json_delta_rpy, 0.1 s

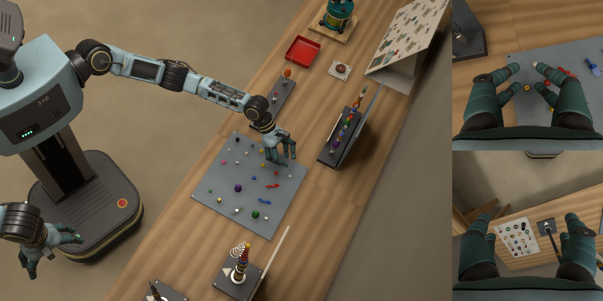R 500 -172 1132, 0 0 -100, 0 100 0, 112, tips 19 -66 131, 19 66 131, -19 66 131, -19 -66 131. L 616 585 841, 70 7 -71, 10 -99 0, 24, tips 19 20 131, 19 -20 131, -19 -20 131, -19 20 131. Base. Camera 966 -86 2239, -32 34 -88, 66 75 5

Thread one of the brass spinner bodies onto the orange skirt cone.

{"left": {"position": {"x": -0.4, "y": -0.1, "z": -1.8}}}
